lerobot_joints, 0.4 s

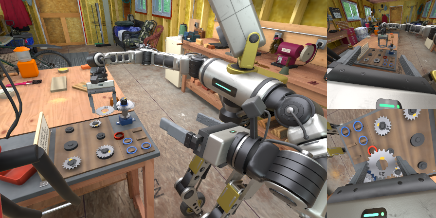R joints 88 62 -80 88 -76 88 -56, 479 -306 134, 4 31 -95, 99 -13 0, 82. L joints 24 55 3 124 -54 59 -50, 374 154 324, 23 -97 -7, -94 -20 -27, 110. Torso joints 410. Base. Camera 573 421 549, -41 -76 -51, -89 46 2
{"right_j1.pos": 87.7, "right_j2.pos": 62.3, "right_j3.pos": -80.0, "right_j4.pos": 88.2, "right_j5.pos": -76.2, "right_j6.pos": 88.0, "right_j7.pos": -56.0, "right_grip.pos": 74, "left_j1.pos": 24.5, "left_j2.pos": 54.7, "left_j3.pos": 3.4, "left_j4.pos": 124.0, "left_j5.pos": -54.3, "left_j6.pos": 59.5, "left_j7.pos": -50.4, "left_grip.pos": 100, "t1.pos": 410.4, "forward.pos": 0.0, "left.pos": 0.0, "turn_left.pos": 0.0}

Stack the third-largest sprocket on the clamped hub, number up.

{"right_j1.pos": 89.1, "right_j2.pos": 61.1, "right_j3.pos": -77.5, "right_j4.pos": 84.4, "right_j5.pos": -73.2, "right_j6.pos": 104.3, "right_j7.pos": -95.9, "right_grip.pos": 67, "left_j1.pos": 24.6, "left_j2.pos": 54.8, "left_j3.pos": 3.4, "left_j4.pos": 124.0, "left_j5.pos": -54.3, "left_j6.pos": 59.5, "left_j7.pos": -50.3, "left_grip.pos": 100, "t1.pos": 410.2, "forward.pos": -0.2, "left.pos": 0.0, "turn_left.pos": 0.0}
